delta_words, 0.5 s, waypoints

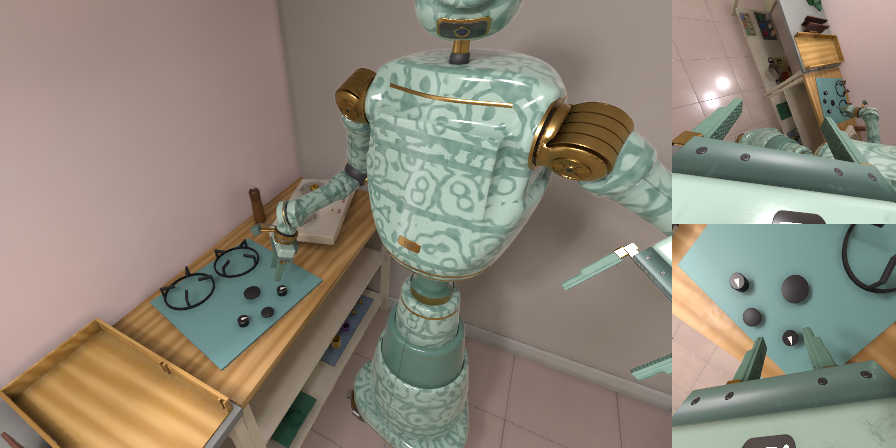R -228 727 778, -35 93 -11, -32 0 95, 52. L 323 379 280, -74 67 -1, -39 -41 82, 110. Base. Camera 842, -3 58 81, 100 6 0

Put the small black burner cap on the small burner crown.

R left 15 down 57 near 72 ccw 7 tipright 1 L right 0
